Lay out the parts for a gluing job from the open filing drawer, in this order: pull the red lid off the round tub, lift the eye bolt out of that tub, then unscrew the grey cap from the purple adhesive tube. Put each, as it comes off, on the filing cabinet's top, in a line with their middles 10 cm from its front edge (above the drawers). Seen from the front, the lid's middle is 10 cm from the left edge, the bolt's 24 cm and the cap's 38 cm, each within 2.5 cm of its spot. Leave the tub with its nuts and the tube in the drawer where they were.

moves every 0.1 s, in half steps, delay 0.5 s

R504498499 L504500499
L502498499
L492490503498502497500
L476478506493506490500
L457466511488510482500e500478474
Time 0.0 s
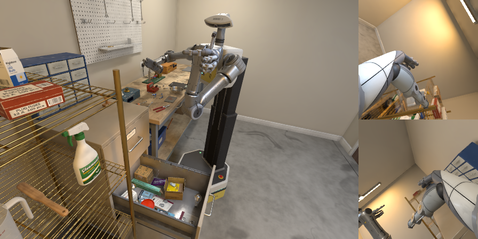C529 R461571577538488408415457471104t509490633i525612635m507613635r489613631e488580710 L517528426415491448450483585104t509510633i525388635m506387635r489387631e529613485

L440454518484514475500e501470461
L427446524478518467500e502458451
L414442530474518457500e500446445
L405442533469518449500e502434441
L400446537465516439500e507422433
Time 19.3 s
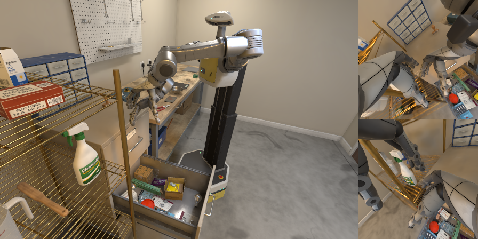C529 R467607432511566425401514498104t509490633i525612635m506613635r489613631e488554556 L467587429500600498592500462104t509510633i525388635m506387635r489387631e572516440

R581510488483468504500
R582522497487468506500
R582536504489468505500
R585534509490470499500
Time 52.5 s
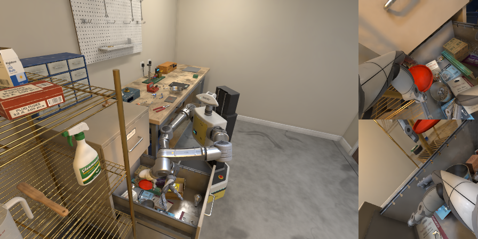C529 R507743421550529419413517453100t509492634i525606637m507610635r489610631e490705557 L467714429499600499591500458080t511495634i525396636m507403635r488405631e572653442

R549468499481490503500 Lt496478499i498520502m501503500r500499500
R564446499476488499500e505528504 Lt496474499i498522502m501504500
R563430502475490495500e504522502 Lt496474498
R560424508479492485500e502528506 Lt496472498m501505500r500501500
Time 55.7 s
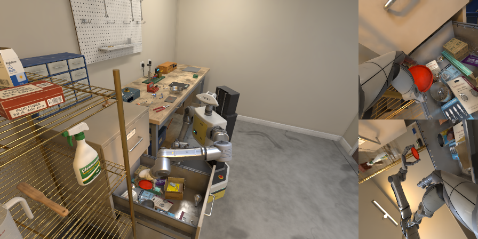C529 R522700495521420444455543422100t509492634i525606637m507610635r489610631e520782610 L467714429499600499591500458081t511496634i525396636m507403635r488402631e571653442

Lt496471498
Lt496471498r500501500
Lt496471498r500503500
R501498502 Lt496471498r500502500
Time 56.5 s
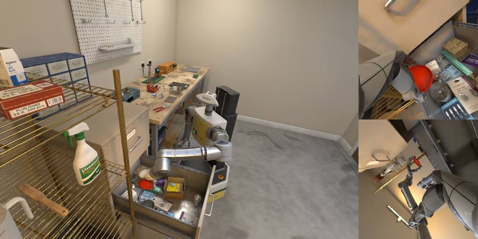C529 R519705513508414450455542421100t509492634i525606637m507610635r489610631e537789626 L467714429499600499591500458081t511496634i525396636m507403635r488403631e571654442

R501472504e498470501 L499470503t496471498r500504500e496472501
R499468503e498468501 L502466503t496471498r500503500e497470499
R501460502e497460499 L501460502t496471498r500497500e497464499
R501454502e499456498 L501454502t496471498e497458499
R501448502e499454496 L501448502t496471498e496456501
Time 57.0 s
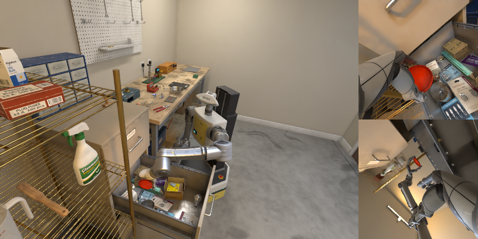C529 R519703513508414450455542421100t509492634i525606637m507610635r489610631e537789626 L467712428499600499591500458081t511496634i525396636m507403635r488401631e571653442

R501442502e501454490 L502440503t496471498r500503500e497454502
R502444503e500454493 L501442502t496471498i498523502m500504500e496456501
R502452503e499456498 L499450503t495471498e496458501
R499456503e499456498 L499454503t495471498r500497500e496458501
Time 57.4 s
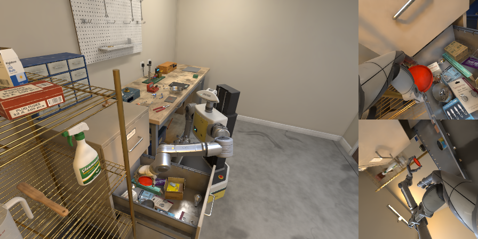C529 R519696513508414450455542421100t509492634i525606637m507610635r489610631e537782626 L467705428499600499591500458081t511496634i525396636m507403635r488402631e571646442

R501458502e497456499 L501458502t496471498e497460499
R501456502e497456499 L501456502t496471498e497460499
R501454502e499456498 L502454503t496471498r500504500e497458499
R499452503e501456497 L501450504t495471498e496456501
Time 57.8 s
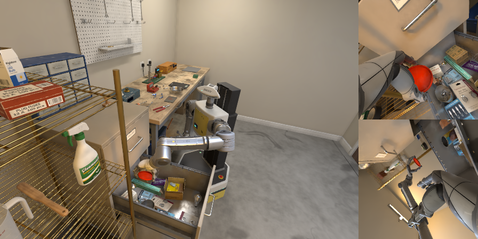C529 R519686513508414450455542421100t509492634i525606637m507610635r489610631e537772625 L467694428499600499591500458081t511496634i525396636m507403635r488404631e572636442

R499456503e497456499 L502452503t495471498r500503500e496458501
R501458502e498456501 L501456502t495471498r500497500e496460501
R501456502e497456499 L501454502t495471498e496458501
R502454503e499456498 L501454502t495471497e496458501
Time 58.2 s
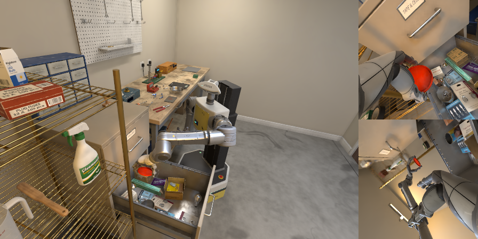C529 R519677513508414450455542421100t509492634i525606637m507610635r489610631e537764625 L467685428499600499591500458081t511496634i525396636m507403635r488400631e571628442

R502454503e497456499 L502454503t495471497r500501500e496460501
R501456502e497456499 L501456502t495471498r500503500e496460501
R501454502e498456497 L501452502t495472498e496458501
R499454503e499456498 L499452503t495473498i498519502m501503500r500499500e496460501
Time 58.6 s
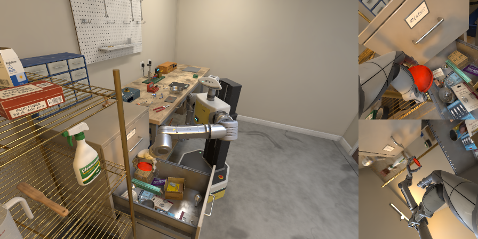C529 R519668513508414450455542421100t509492634i525606637m507610635r489610631e537755625 L467676428499600499591500458081t511496634i525396636m507403635r488403632e572618442

R501454504e499456498 L501454504t495474498r500497500e497460499
R502456503e497456499 L502456503t495475499i498520502e496460501
R501456502e497458499 L502456503t495475499i498521502m501502500r501500500e496460501
R501456502e497456499 L501456502t495476499r500503500e496460501
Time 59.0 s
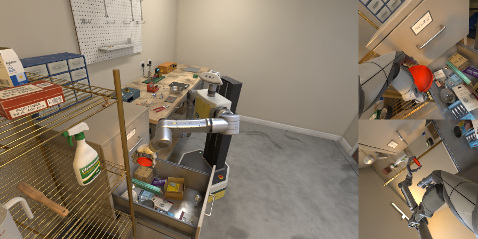C529 R519659513508414450455542421100t509492634i525606637m507610635r489610631e537746625 L467667428499600499591500458081t511496634i525395636m507403635r488403631e572610442

R501454502e499454498 L501452502t495475499e496458501
R502454503e498454501 L502452503t495471498i498522502m500504500r500501500e496456501
R502452503e499454498 L501450504t496468497i498524501r500497500e496456501
R502452503e498454497 L501450504t496465496i497526501m500505499e496458501
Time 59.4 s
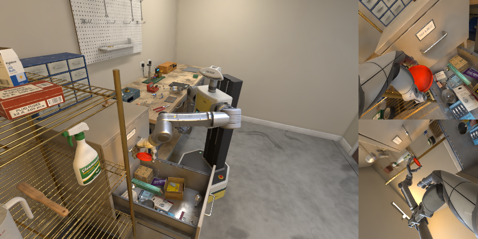C529 R519650513508414450455542421100t509492634i525606637m507610635r489610631e537737625 L467658428499600499591500458081t511496634i525395636m507403635r488401632e572601442

R499456503e497456499 L501454502t496466496r500498500e496460501
R499456503e497456499 L501456502t496467496i497524501r500504500e496458501
R501456502e497456499 L502454503t496470497i498521502m501503500e496458501
R502454503e498456497 L501452504t495473498i498519502m501502500r500502500e496458501
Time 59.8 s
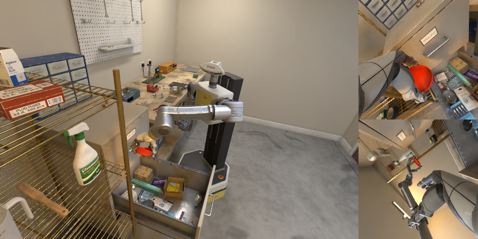C529 R519641513508414450455542421100t509492634i525606637m507610635r489610631e537728625 L467649428499600499591500458081t511496634i525396636m507403636r489403632e572592442

R502454503e498456497 L502454503t495477499i498517502m501501500r500496500e496460501
R502456503e497456499 L502456503t494484499i498514502m501500500e494460499
R501454502e496454498 L501454502t494486500i498513502m501500500e496458501
R501454502e497454499 L501452502t494486500i498512502r500502500e496458501
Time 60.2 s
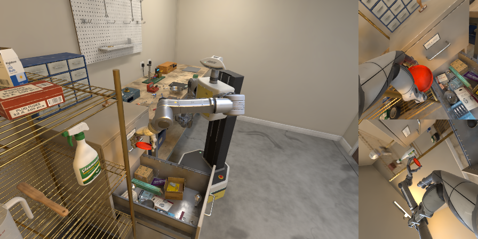C529 R519632513508414450455542421100t509492634i525606637m507610635r489610631e537719625 L467640428499600499591500458079t511495634i525396636m507404635r489403632e572583442

R499454503e497454499 L501452504t495484500i498516502e496458501
R501454504e497454499 L501452504t496475499i498521502m500503500r500504500e496458501
R501454504e499456498 L501452504t497464496i498526501m500506500r501500500e496458501
R502456503e497456499 L502454503t497463496i498526501m500507500r500497500e496458501
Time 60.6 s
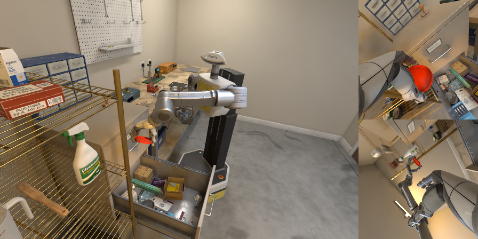C529 R519623513508414450455542421100t509492634i525606637m507610635r489610631e537710625 L467632428499600499591500458081t511496634i525395636m508402635r488401632e572574442

R501460502e497456502 L502460503t498462494i498529499m500508499r500505500e496460501
R502468503e494458506 L502466503t497467496i498524500m500506499r500504500e494462499
R502476503e496468505 L502476503t496473497i498520501m500504500e494474499
R502482503e496480501 L502482503t495481499i498515502m500501500r500498500e494484499
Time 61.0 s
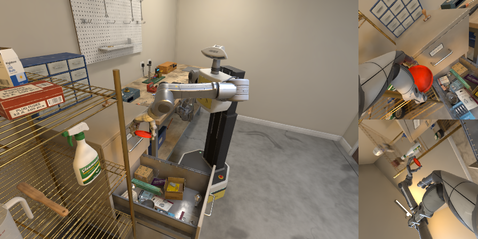C529 R519614513508414450455542421100t509492634i525606637m507610635r489610631e537700625 L467622428499600499591500458081t511496634i525396636m508403635r489404632e572565442

Re498492497 L501488502t496487500i498511502m501499501
R499494503 Lt497492500i498508501m501499500
Lt497494500i499507501m500499500
Lt498494501i499506501m500499500
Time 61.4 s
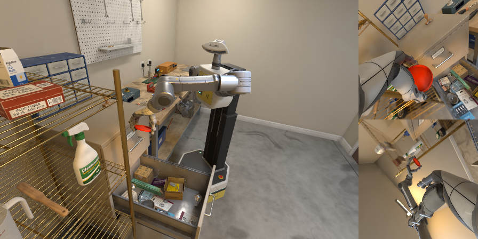C529 R519607513508414450455542421100t509492634i525606637m507610635r489610631e537692626 L467615428499600499591500458078t511494633i526396635m507405635r489407632e572556442

Lt498492500i499507501r500501500
Lt498488500i499511501m500501500
R502494503 L502494503t499480500i499516502m500504500r500502500
R502486503e498488497 L502486503t500473498i499519501m500506499e496490501
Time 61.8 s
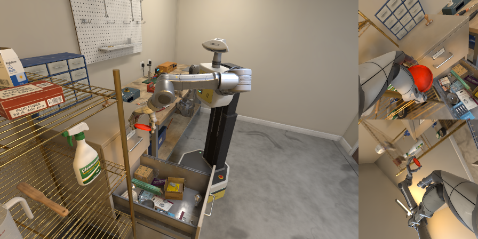C529 R519605513508414450455542421100t509492634i525606637m507610635r489610631e537689626 L467614428499600499591500458081t511496633i525396635m508403635r489405632e571553442

R501474502e497474499 L502472503t499477499i499515501m500504499r500500499e496478501
R502462503e497460499 L501460504t499481500i498513502m500501500r500498500e494464499
R502452503e498456497 L501452504t498488500i498510501m500499500e494458502
R502442503e500454488 L501440504t498492500i498509501m500499500e494454502
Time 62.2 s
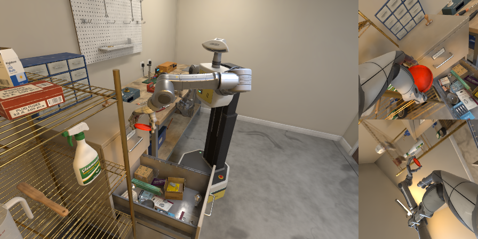C529 R519605513508414450455542421100t509492634i525606637m507610635r489610631e537689626 L467614428499600499591500458082t511497633i525396635m507402635r489405632e572553442

R499446503e499454491 L502444503t498494500i499507501m500499500r500501500e496456501
R501450504e498454494 L502448503t498494500r500501500e496458501
R502456503e497456499 L502456503t498494500e494460499
R502454503e496456498 L501454504t498494500e493460500
